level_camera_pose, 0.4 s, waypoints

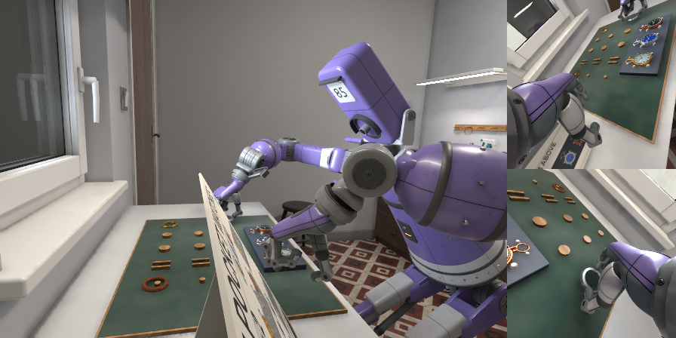R -81 313 922, 0 100 0, -84 0 -54, 28, tips 16 18 107, 16 76 108, 6 45 65, -10 43 57. L 78 253 464, 0 100 -1, 89 0 -46, 34, tips 15 -13 110, 15 -80 111, 6 -43 74, -10 -41 66. Base. Camera 1114, 0 15 99, 100 -3 0
R480578481500600500416500446028t500500500i500500500m500500500r500500500 L519563366500600499589500454034t500500500i500500500m500500500r500500500 B500500500

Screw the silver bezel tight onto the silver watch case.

R492570465500600500427500432012t501509498i501491498m500500498r500501499
